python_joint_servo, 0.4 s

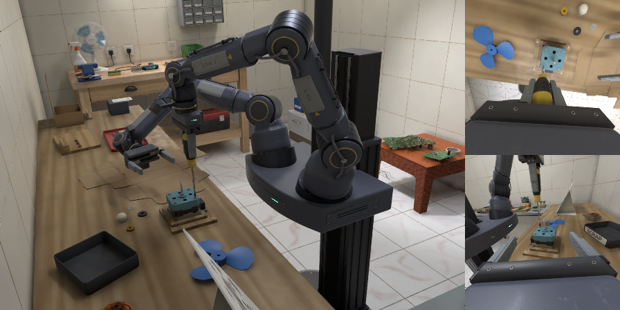R joints 46 63 35 73 21 93 56, 468 -207 131, -26 96 -7, 97 26 0, 110. L joints -26 34 18 90 -25 73 57, 408 -23 229, 0 0 -100, 5 -100 0, 29. Torso joints 499. Base. Camera 727 977 640, -38 -84 -38, -90 43 -5
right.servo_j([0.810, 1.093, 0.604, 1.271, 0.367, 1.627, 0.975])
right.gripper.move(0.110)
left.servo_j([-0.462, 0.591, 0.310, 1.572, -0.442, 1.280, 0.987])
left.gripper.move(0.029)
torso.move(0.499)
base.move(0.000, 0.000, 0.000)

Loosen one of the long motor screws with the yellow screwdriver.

left.servo_j([-0.623, 0.566, 0.082, 1.589, -0.328, 1.235, 1.887])
left.gripper.move(0.000)
